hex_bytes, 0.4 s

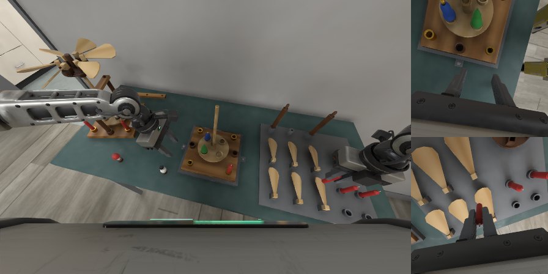R 394 420 125, 0 100 -1, 91 -1 -42, 13. L -121 429 238, 34 94 -6, -21 1 -98, 50. Base. Head 0 57. Camera 1333, 0 84 55, 100 0 0

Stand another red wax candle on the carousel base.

8F037B7EF804804772ED43EC9656F48067F37C08B8800800800800800
